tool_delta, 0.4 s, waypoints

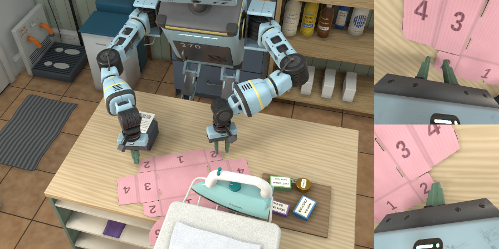R -253 1329 1058, 2 99 -17, -99 4 12, 0. L 88 1326 1099, 1 100 -8, -98 0 -20, 30. Base. Camera 1363, -3 73 68, 100 4 0

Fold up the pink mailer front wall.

R484469490496493534500 L581556497500508508569 B500500500
